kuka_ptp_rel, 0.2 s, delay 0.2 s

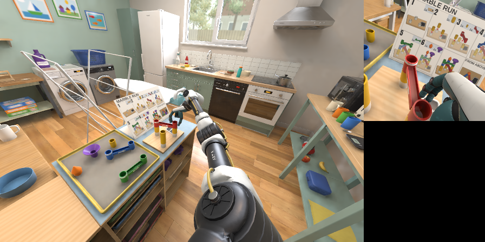R joints 48 61 47 74 -82 -28, 467 -656 938, 2 29 -96, 100 -4 1, 48, tips 15 15 124, 24 78 126, 6 78 125, -10 41 62, -22 40 55. Torso joints 301. Base. Head -57 31. Camera 75 -82 1419, 42 -72 -56, -84 -54 6

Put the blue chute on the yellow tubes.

PTP_REL {A1 -3.30, A2 0.81, A3 8.18, A4 0.70, A5 1.15, A6 10.45}
SET_ring({ring_x 0.0, ring_y 0.2, ring_z 1.3})
SET_little({little_x 0.8, little_y 0.1, little_z 1.8})
